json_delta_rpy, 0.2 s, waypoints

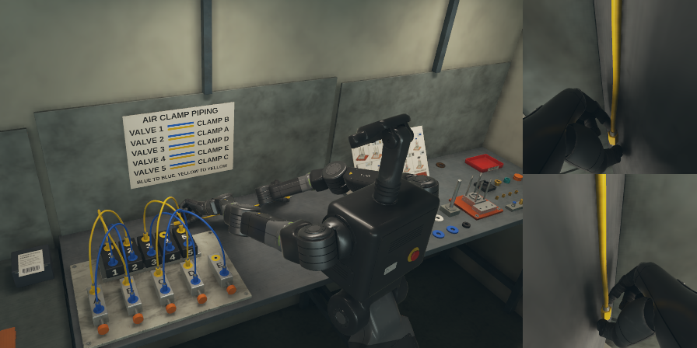R 618 -215 10, -17 -81 -56, 98 -21 2, 13, tips 13 28 124, 15 67 125, 6 44 74, -10 40 66, -22 39 60. L 713 253 10, 17 82 -55, -98 19 -2, 13, tips 13 -28 124, 15 -67 125, 7 -44 74, -10 -41 66, -22 -39 59. Base. Camera -577 905 1110, 66 -54 -52, -61 -79 5

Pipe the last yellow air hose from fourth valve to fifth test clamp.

{"right": {"position": {"x": 0.3, "y": -0.3, "z": -5.2}, "rotation": {"roll": 0.3, "pitch": 0.4, "yaw": 0.1}, "grip": 0.14, "thumb": {"thumb_x": 3.0, "thumb_y": 0.0, "thumb_z": 0.0}, "index": {"index_x": 0.3, "index_y": -0.5, "index_z": 0.0}, "middle": {"middle_x": -0.1, "middle_y": 0.3, "middle_z": -0.5}, "ring": {"ring_x": 0.0, "ring_y": 0.0, "ring_z": 0.1}, "little": {"little_x": 0.2, "little_y": 0.0, "little_z": 0.0}}, "left": {"position": {"x": -1.0, "y": 1.2, "z": -7.7}, "rotation": {"roll": -0.3, "pitch": 0.5, "yaw": -0.1}, "grip": 0.14, "thumb": {"thumb_x": 2.7, "thumb_y": -0.1, "thumb_z": 0.2}, "index": {"index_x": 0.1, "index_y": 1.3, "index_z": 0.9}, "middle": {"middle_x": -0.1, "middle_y": -0.1, "middle_z": 0.2}, "ring": {"ring_x": 0.0, "ring_y": -0.1, "ring_z": -0.9}, "little": {"little_x": 0.2, "little_y": 0.1, "little_z": 0.0}}, "base": {"forward": -0.1, "left": 0.2, "turn_left": 0.0}}
